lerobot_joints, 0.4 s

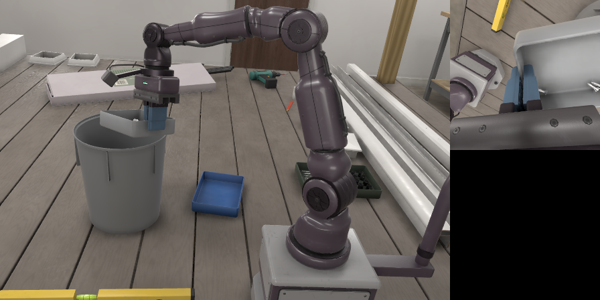R joints -45 16 19 91 8 80 111, 158 349 365, -24 2 -97, 74 65 -17, 2. Camera -650 254 723, 89 -7 -45, -4 -100 8
{"j1.pos": -44.6, "j2.pos": 15.7, "j3.pos": 18.7, "j4.pos": 90.9, "j5.pos": 7.9, "j6.pos": 79.9, "j7.pos": 111.0, "grip.pos": 3}

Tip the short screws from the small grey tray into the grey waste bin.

{"j1.pos": -44.0, "j2.pos": 16.3, "j3.pos": 18.5, "j4.pos": 89.4, "j5.pos": 10.0, "j6.pos": 81.2, "j7.pos": 111.1, "grip.pos": 0}
